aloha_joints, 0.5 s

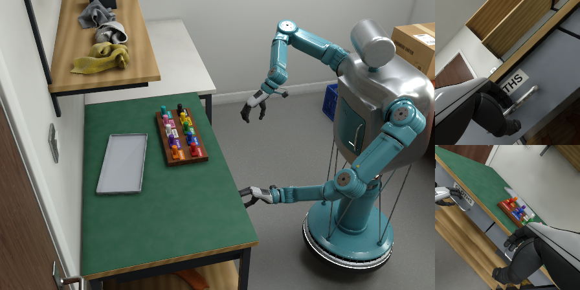R joints 126 53 -123 127 -126 59 -99, 511 -208 883, 0 0 -100, 100 9 0, 50, tips 15 15 124, 21 79 126, 4 80 125. L joints 54 14 -90 54 -64 -62 134, 672 111 690, 84 -1 -54, -54 0 -84, 37, tips 15 -21 124, 21 -73 125, 4 -73 125. Torso joints 207. Base. Camera 1051 1230 1901, -20 -77 -61, -97 24 1
[0.946, 0.239, -1.568, 0.937, -1.125, -1.087, 2.336, 0.39, 0.015, -0.021, 0.124, 0.021, -0.073, 0.125, 0.004, -0.073, 0.125, 2.195, 0.933, -2.145, 2.214, -2.204, 1.034, -1.724, 0.52, 0.015, 0.015, 0.124, 0.021, 0.079, 0.126, 0.004, 0.080, 0.125, 0.207, 0.000, 0.000, 0.000]

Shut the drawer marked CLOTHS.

[0.940, 0.257, -1.564, 0.977, -1.118, -1.097, 2.312, 0.39, 0.015, -0.020, 0.124, 0.021, -0.073, 0.126, 0.004, -0.073, 0.126, 2.195, 0.933, -2.145, 2.214, -2.204, 1.034, -1.724, 0.52, 0.015, 0.014, 0.124, 0.021, 0.079, 0.126, 0.004, 0.079, 0.125, 0.207, 0.000, 0.000, 0.000]
